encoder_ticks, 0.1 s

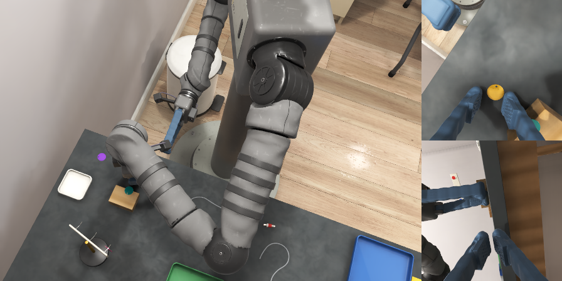R joints 5 20 -73 103 60 9 37, 284 200 5, 40 92 0, 0 0 -100, 5. L joints 35 62 -53 127 -150 110 25, 377 284 21, 0 -4 -100, -8 100 -4, 29. Camera 299 720 1220, -11 -40 -91, -99 6 9
2110,2280,1218,3221,2730,2151,2469,5,2447,2757,1449,3489,336,3303,2330,29

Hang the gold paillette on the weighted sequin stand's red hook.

2110,2280,1218,3221,2730,2151,2469,7,2443,2756,1448,3487,334,3298,2332,29
